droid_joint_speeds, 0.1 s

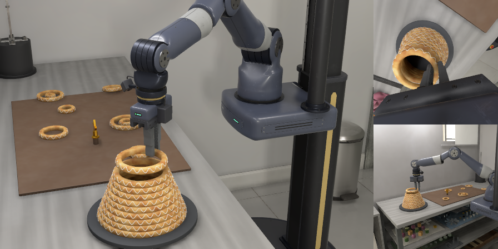R joints -42 62 36 0 82 88, 530 431 161, 0 0 -100, -71 -70 0, 15. Torso joints 526. Base. Camera 808 1578 725, -28 -88 -39, -95 30 0

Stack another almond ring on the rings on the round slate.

[0.00, -0.03, 0.05, 0.00, -0.02, 0.00, 1.00, -0.001, 0.000, 0.000, 0.00]
